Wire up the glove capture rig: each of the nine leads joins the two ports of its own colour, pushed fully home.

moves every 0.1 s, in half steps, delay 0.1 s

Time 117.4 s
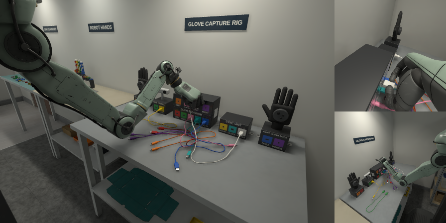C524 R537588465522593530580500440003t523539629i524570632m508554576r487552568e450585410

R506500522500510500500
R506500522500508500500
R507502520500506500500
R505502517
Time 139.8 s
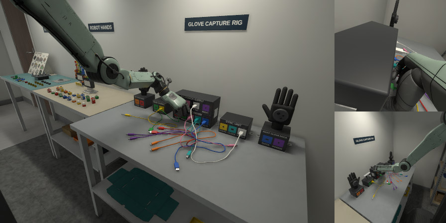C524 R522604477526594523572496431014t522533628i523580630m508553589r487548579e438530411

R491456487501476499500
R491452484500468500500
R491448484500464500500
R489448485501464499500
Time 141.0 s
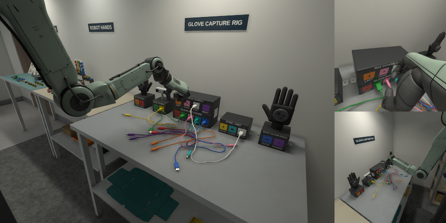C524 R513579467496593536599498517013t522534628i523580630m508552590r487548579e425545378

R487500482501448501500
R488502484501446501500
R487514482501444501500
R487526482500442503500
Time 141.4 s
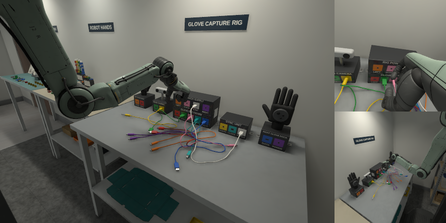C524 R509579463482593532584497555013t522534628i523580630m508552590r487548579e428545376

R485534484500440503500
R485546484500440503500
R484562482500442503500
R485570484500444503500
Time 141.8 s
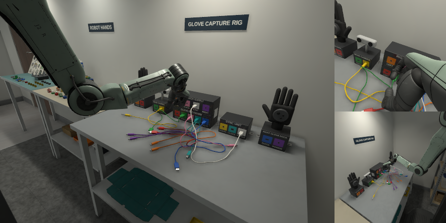C524 R506587459469593521551498586013t522534628i523580630m508552590r487548579e437543377

R488572487499450501500
R489570488500458500500
R492554491500472500500
R495534494500486500500
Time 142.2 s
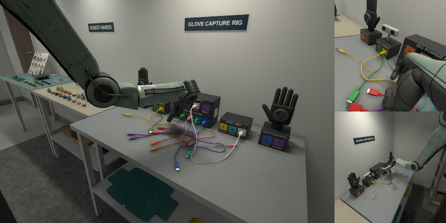C524 R502602455462592508516498599013t522534628i523580630m508552590r487548579e448538382

R497516497
hold
hold
R493506501t500499500
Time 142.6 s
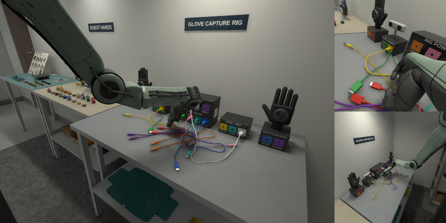C524 R502607454461592505509498600013t522534628i523580630m508552590r487548579e451536383

R486512502
R474518501
R467522502500498500500
R469526501
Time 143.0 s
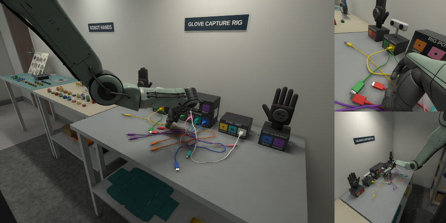C524 R499609454461592505509498600014t522533628i523580630m508552590r487548579e449537382

R480524502
R487524501
R493520501
R497514500
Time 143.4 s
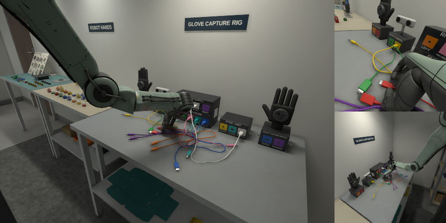C524 R494615455461592505509498600014t522533628i523580630m508552590r487548579e446539382

R497510500
Rt501500500
hold
hold
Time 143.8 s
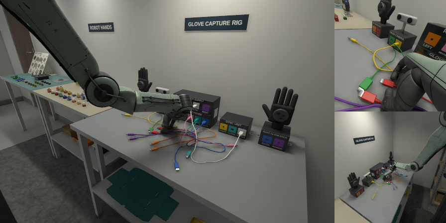C524 R493616455461592505509499600014t522533628i523580630m508552590r487548579e446538382

Rt500503500i500497500
Rt500505500i501496500
Ri501496500
Rt500503500i500496500
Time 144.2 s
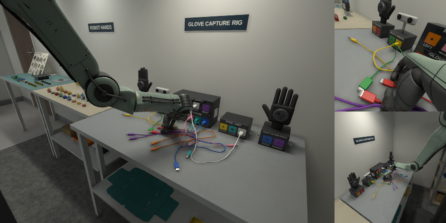C524 R493617455461592504508499600013t522533629i523577630m508552590r487548579e446538382

Rt500499500i500496501
Ri500496501
Ri500495500
Ri501494500
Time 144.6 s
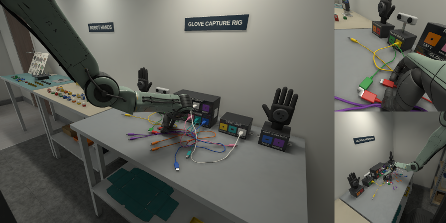C524 R493617455461592505509499600010t522533629i524573631m508552590r487548579e446539382

Ri501494500
Ri501495500
Ri500494500
Rt501506498i501495497m500500499r500500499
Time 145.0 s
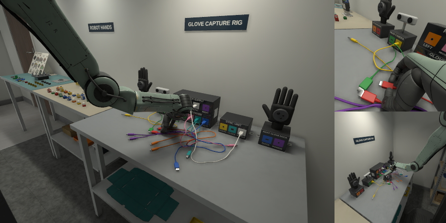C524 R493617455461592504508499600007t522533629i525567631m508552590r487548579e446538382

Rt501511496i502491494m500500496r500500497
Rt502516494i503487491r500500496
Rt501514494m500500496
Rt501514494m500500496r500500497
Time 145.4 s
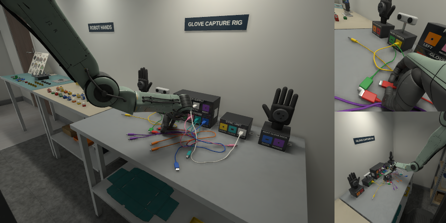C524 R493617454461592505509499600004t523536629i525567632m508552587r487548577e446539382

Ri503485491m500500496r500500497
Rm500500496r500500497
Rt501514493i503484491m500500496r500501497
Rm500500496r500501497
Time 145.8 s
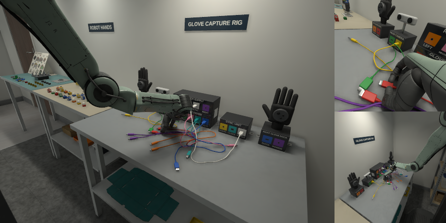C524 R493617455461592505509498600004t523537629i526567632m508552582r487548573e446539382

hold
Rm500501497r500501497
R501504501t502520490i504479486
R506502500t502526486i505474482m500502499r500501498
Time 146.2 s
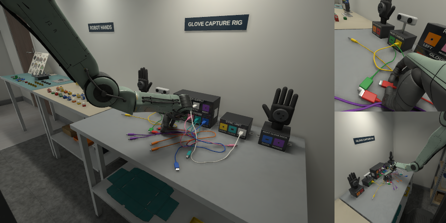C524 R493616455461592505509498600004t523537629i525567632m508552578r487549570e446539382

R513500499t502527485i505473481m500501499r500502499
R521494500
R526480499500504500500i506473480
R523462501500508500500t503528484i506472479
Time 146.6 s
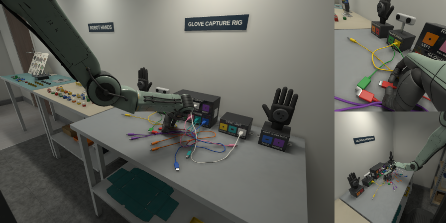C524 R496616455461592505509498600004t522537629i525567633m508554576r487552568e448538383

R513452502500516500500
R503450506500530500500
R495456507500542500500
R490468507501556499500
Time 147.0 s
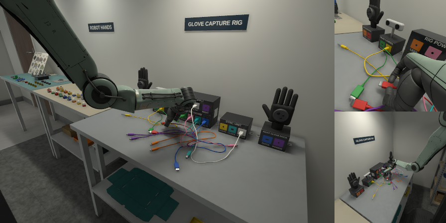C524 R499606455462592510522498597004t522537630i525567633m508554576r487552568e444540380

R488480505501564499500
R490490507501562499500
R494496508501556499500
R495500510501552499500
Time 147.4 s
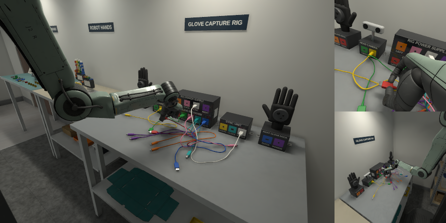C524 R498601457471592526562498578004t522537630i525567633m508554576r487552568e425546372

R498502510501548499500
R499502511501544499500
R501502513501542499500
R502502514500540497500
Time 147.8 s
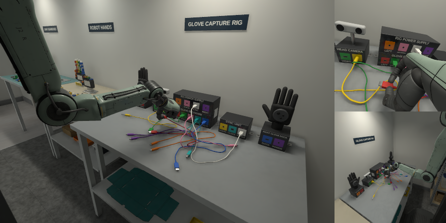C524 R498601460483592535586497550004t522537630i524567633m508554576r487552568e416548368

R504502513499540499500
R505502514500540500500
R506502516501540499500
R506502516499542499500
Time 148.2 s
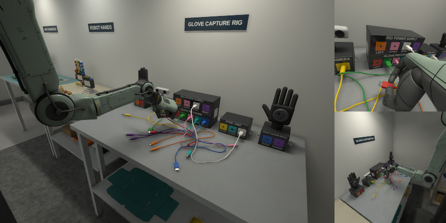C524 R499602463495592539598496522004t522537630i524567633m508554576r487552568e414548368

R508502517499542499500
R509502519500544500500
R509502522500548500500
R510502523499552499500
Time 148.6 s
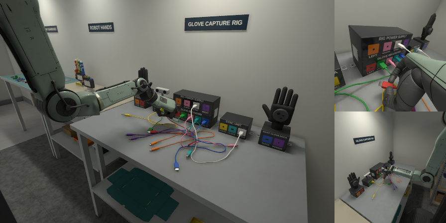C524 R501602467508592538599496490004t522537630i524567633m508554576r487552568e417547374

R511504525499552499500
R514508528499552499500
R515514529499550499500
R514518528500538500500
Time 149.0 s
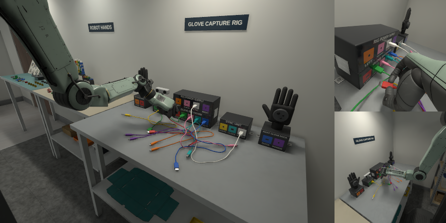C524 R505603472524592532588494452004t522537630i524567633m508554576r487552568e423543389

R512520522499524501500
R509516513499512501500
R507512507
hold
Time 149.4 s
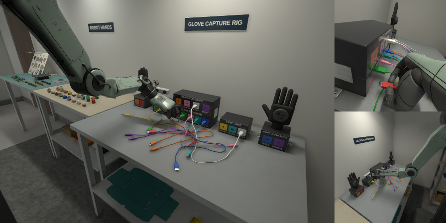C524 R508607476530592526576493435004t522537630i524567633m508554576r487552568e428537403

hold
hold
hold
R505500506
R511500509
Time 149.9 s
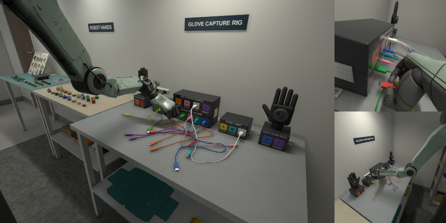C524 R508608477530592526576494435004t522537630i524567633m508554576r487552568e429537404

R515498514501502499500
R516498515
R515496514
R511498512
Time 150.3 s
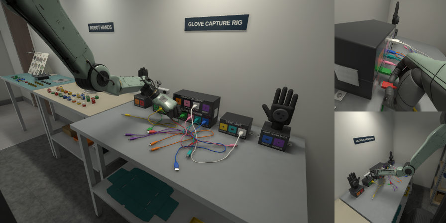C524 R511608480530592526575494435004t522537630i524567633m508554576r487552568e431534408

R508500509
R505500509
hold
R503502506
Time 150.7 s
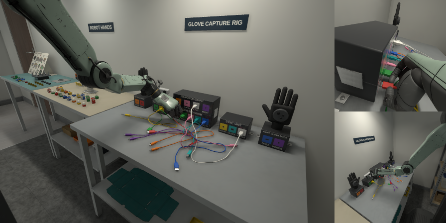C524 R513607481530592526575493434004t520537630i524567633m508554576r487552568e433532410

hold
hold
R504502507501502501500
R505502512503504503500
R508500515503504503500
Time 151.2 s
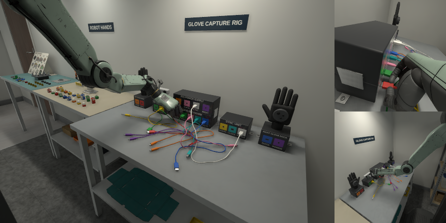C524 R513607481530592526575494434004t520537630i524567633m508554576r487552568e433532411

R509500519504504504500
R509500522504506504500
R510500523504506504500
R510502523505504503500t509527485
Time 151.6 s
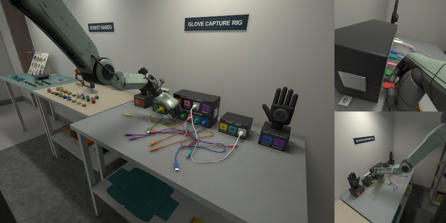C524 R513607482529592527572497430003t517538629i524567634m508554576r487552568e435530414

R509502522
R508502517503500503500
hold
hold
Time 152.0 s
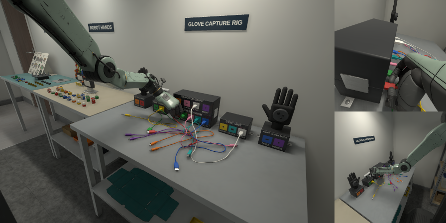C524 R514607483529592527570499429003t516538629i524567634m508554576r487552568e436528415

R505502514t507521489i505477484
R505502512t502507497i501491495
R501502507t500499500i500501500
R500502503
R499502499t500498500i500501500
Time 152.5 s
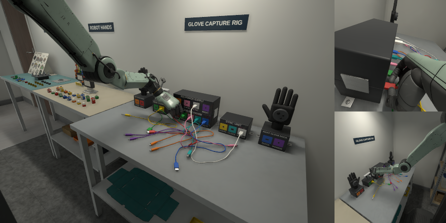C524 R514607484529592528571499429004t516538629i524568634m508554576r487552568e436529415

R497504497t501498500
Rt501496500i500503500
Rt502495500i499508498m500499504r500499503
Rt504495500i499512497m500499507r500499506
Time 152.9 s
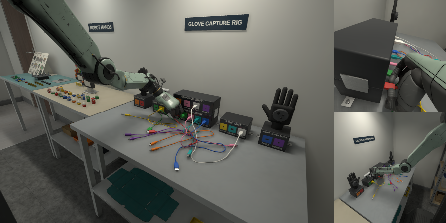C524 R514607483528592528571500429007t516535629i524569634m508554576r487552568e435530414

R499502499t504498500i498512497m500500507r500499506
Rt504501500i499508497m499500507r500499506
Rt502503500i499504498m499500506r500498505
Rt502503500i500501499m500499506r500498505
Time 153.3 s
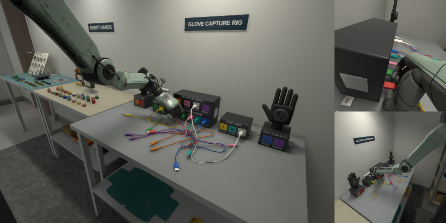C524 R513607483528592528571500429017t521531629i523581630m508553584r487550574e435530413

Rt501503500i500499500
Ri500498501m500500502
Ri500497502r500500501
Ri500496502
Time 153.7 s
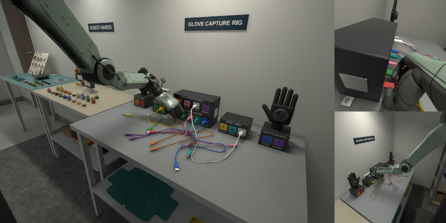C524 R513607483528592528571500429013t522535629i523581629m508552589r487548579e435530413

hold
Ri500497501
R500498500i500498500
R497492497
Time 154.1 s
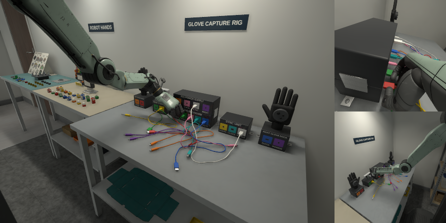C524 R513607483528592528571500429011t522535629i523578631m508552590r487548580e435530413

R497486494
R495482491
R495482491i500501500
R495484494
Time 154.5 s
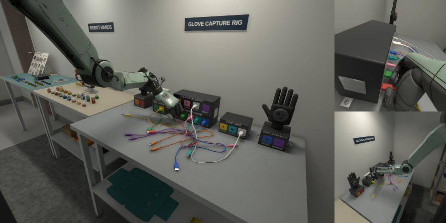C524 R513604482528592528571500429010t522535629i523577631m508552590r487548580e434532411

R496488496
hold
Ri500499500
hold
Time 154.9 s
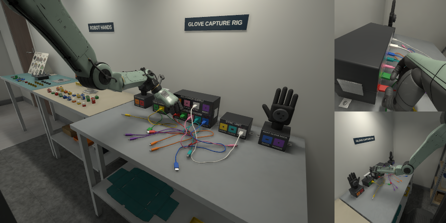C524 R512602481528592528571500429011t522535629i523577631m508553590r487548580e433533409

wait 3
Re500512500
R501498501e499522499
Re497528497
Re497530497
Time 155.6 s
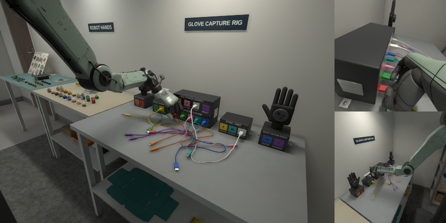C524 R512602481528592528571500429011t522535629i523577631m508553590r487548580e432536409

Re497534497
Re497536497
Re497540497
Re499542499
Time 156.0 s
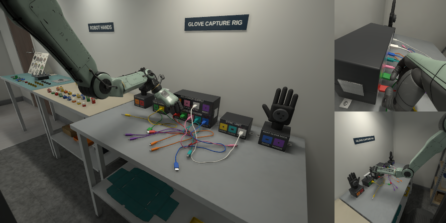C524 R512602481528592528571500429011t522535629i523577631m508553590r487548580e432543408

Re499542499
Re500540500
Re500540500
Re500540503
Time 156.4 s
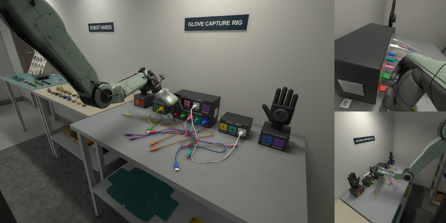C524 R512602481528592528571500429011t522535629i523577631m508553590r487548580e432552407

Re501540504
R500500500e501538504
Re501534504
Re501528504
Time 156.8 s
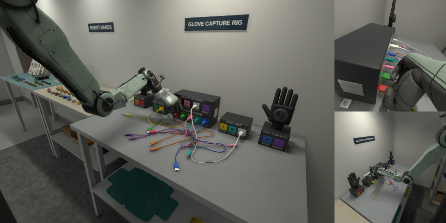C524 R512602481528592528571500429011t522535629i523577631m508553590r487548580e432561408

Re501524504
Re501520504
R500502500
Re500510503
